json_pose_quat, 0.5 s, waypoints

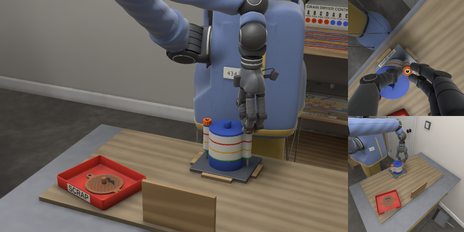R 570 33 170, 0 0 -100, 89 45 0, 13, tips 0 -18 176, 15 19 178, -15 17 178. Base. Camera 2094 103 874, -90 -17 -41, -18 98 -1
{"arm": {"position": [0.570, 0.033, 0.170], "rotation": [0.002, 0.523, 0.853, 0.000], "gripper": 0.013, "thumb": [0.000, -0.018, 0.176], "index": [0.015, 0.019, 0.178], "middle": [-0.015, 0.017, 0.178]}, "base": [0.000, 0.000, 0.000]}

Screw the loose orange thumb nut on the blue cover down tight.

{"arm": {"position": [0.571, 0.033, 0.171], "rotation": [0.005, 0.506, 0.862, 0.002], "gripper": 0.017, "thumb": [0.000, -0.021, 0.176], "index": [0.015, 0.022, 0.179], "middle": [-0.015, 0.019, 0.178]}}
